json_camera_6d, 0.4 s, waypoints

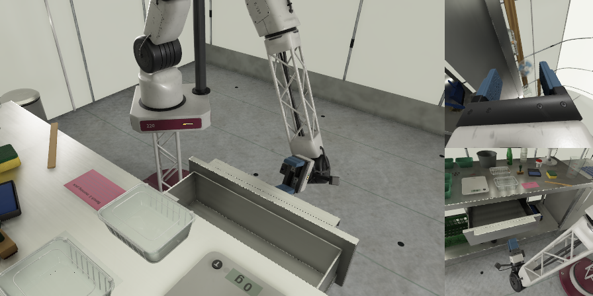R 173 77 925, -56 5 -82, 27 -93 -24, 70. Camera 1412, 1 -82 -57
{"arm": {"position": [0.173, 0.077, 0.925], "rotation": [0.781, 0.358, -0.512, 0.269, -0.933, -0.241], "gripper": 0.070}}

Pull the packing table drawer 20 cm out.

{"arm": {"position": [0.192, 0.064, 0.945], "rotation": [0.780, 0.358, -0.513, 0.270, -0.932, -0.240], "gripper": 0.094}}
